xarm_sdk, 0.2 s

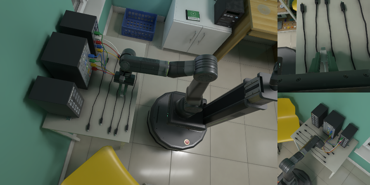R 539 79 825, 0 54 -84, 100 0 1, 17. Base. Camera 486 435 1754, -4 -37 -93, -98 -17 11
arm.set_servo_cartesian([538.6, 78.9, 824.7, 179.6, -33.0, 90.4])
arm.set_gripper_position(128)
base.move(0.0, 0.0, 0.0)

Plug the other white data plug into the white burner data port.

arm.set_servo_cartesian([523.9, 48.4, 841.3, 179.6, -35.0, 82.0])
arm.set_gripper_position(0)
base.move(0.1, 0.0, 0.0)
